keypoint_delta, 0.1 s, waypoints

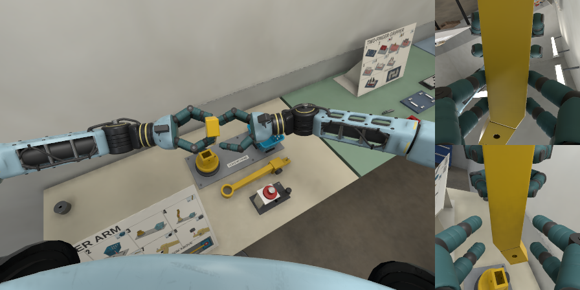R 17 426 316, -97 24 -3, -12 -39 91, 57, tips 18 -37 131, 19 36 131, -19 36 131, -19 -36 131. L -23 371 288, 99 0 13, -12 -38 92, 37, tips 19 26 130, 19 -27 131, -19 -27 131, -19 27 131. Base. Head 3 57. Camera 764, 0 84 54, 100 0 0

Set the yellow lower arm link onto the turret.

R472506497499499507501502499t500500500i500500500m500499500r500500500 L500499500501508486497496514t500479493i500534485m500534486r500467486 B500501500 E501498
